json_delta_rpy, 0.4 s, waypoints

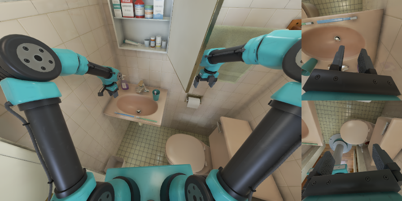R 559 -378 280, 0 0 -100, -1 -100 0, 94. L 609 255 166, -1 -3 -100, 55 84 -3, 36. Camera 49 -4 711, 67 -3 -75, -5 -100 0

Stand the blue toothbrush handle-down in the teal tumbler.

{"right": {"position": {"x": -6.2, "y": -3.8, "z": 0.0}, "rotation": {"roll": 0.0, "pitch": 0.3, "yaw": 0.4}}, "left": {"position": {"x": -5.7, "y": -14.8, "z": -25.0}, "rotation": {"roll": -1.4, "pitch": -0.3, "yaw": -17.5}}}
